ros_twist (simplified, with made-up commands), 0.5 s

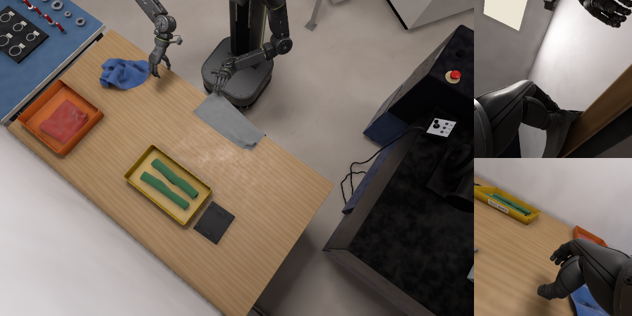R 590 -13 934, 17 24 -96, 98 -17 13, 49, tips 12 9 105, 17 70 106, 3 70 105, -11 71 102, -23 71 92. L 504 204 841, 94 31 -15, -14 -4 -99, 0, tips 13 -31 105, 17 -43 106, 4 -40 106, -10 -38 102, -23 -70 92. Base. Camera 1034 676 2095, -24 -16 -96, -55 84 0

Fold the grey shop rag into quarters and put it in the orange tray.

right_twist: {linear: {x: 0.015, y: -0.018, z: 0.008}, angular: {x: 0.30, y: 0.00, z: -0.09}}
right_gripper: {position: 0.050}
right_thumb: {thumb_x: 0.000, thumb_y: 0.000, thumb_z: 0.000}
right_index: {index_x: 0.000, index_y: 0.000, index_z: 0.000}
right_middle: {middle_x: 0.000, middle_y: 0.000, middle_z: 0.000}
right_ring: {ring_x: 0.000, ring_y: 0.000, ring_z: 0.000}
right_little: {little_x: 0.000, little_y: 0.003, little_z: 0.000}
left_twist: {linear: {x: 0.028, y: -0.014, z: 0.073}, angular: {x: -0.10, y: 0.35, z: -0.26}}
left_gripper: {position: 0.000}
left_thumb: {thumb_x: 0.000, thumb_y: 0.000, thumb_z: 0.000}
left_index: {index_x: 0.000, index_y: 0.000, index_z: 0.000}
left_middle: {middle_x: 0.000, middle_y: 0.000, middle_z: 0.000}
left_ring: {ring_x: 0.000, ring_y: 0.000, ring_z: 0.000}
left_little: {little_x: 0.000, little_y: 0.000, little_z: 0.000}
cmd_vel: {linear: {x: 0.000, y: 0.000}, angular: {z: 0.000}}
